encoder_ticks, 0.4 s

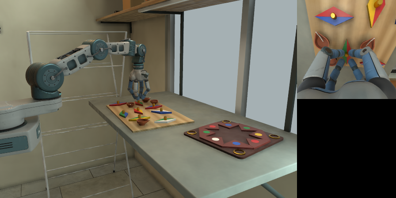R joints -16 -8 61 39 -1 80 -115, 706 270 57, 0 0 -100, -77 64 0, 23, tips 0 -21 157, 21 0 158, 0 21 158, -21 0 158. Torso joints 584. Base. Camera 213 -996 368, 39 89 -23, 91 -40 -2
1861,1958,2740,2493,2033,2959,744,23,0,-21,157,21,0,158,0,21,158,-21,0,158,584,0,0,2048

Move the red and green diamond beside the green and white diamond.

1865,1950,2748,2519,2036,2925,745,23,0,-21,157,21,0,158,0,21,158,-21,0,158,584,0,0,2048
